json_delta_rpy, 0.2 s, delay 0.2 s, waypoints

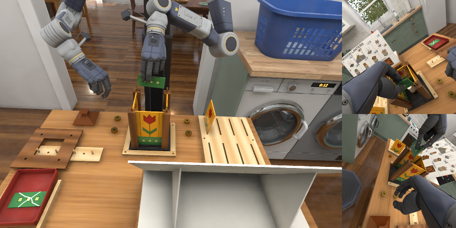R 358 -194 122, 0 0 -100, 34 94 0, 12, tips 15 33 125, 23 60 125, 6 60 125, -10 40 66, -21 39 60. L 393 -15 219, 11 -9 -99, -99 -1 -11, 0, tips 15 -39 123, 24 -51 125, 6 -51 125, -10 -43 56, -22 -41 51. Base. Camera 973 46 577, -74 4 -67, 0 100 6

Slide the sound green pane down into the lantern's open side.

{"right": {"position": {"x": -1.0, "y": -0.3, "z": 0.6}, "grip": 0.14, "thumb": {"thumb_x": 0.8, "thumb_y": -0.6, "thumb_z": -0.1}, "index": {"index_x": 0.4, "index_y": 0.0, "index_z": 0.1}, "middle": {"middle_x": 0.1, "middle_y": 0.5, "middle_z": 0.1}, "ring": {"ring_x": 0.0, "ring_y": 0.9, "ring_z": 0.4}, "little": {"little_x": 0.2, "little_y": 0.0, "little_z": 0.1}}, "left": {"position": {"x": -0.1, "y": 1.7, "z": -6.6}, "rotation": {"roll": 0.0, "pitch": 0.0, "yaw": -0.1}, "thumb": {"thumb_x": 8.2, "thumb_y": -44.6, "thumb_z": -31.3}, "index": {"index_x": -7.7, "index_y": 25.5, "index_z": -14.3}, "middle": {"middle_x": -2.3, "middle_y": 23.2, "middle_z": -16.2}, "ring": {"ring_x": -0.2, "ring_y": -0.2, "ring_z": -0.3}, "little": {"little_x": 0.4, "little_y": 0.0, "little_z": 0.0}}, "base": {"forward": 0.5, "left": 0.8, "turn_left": 0.0}}
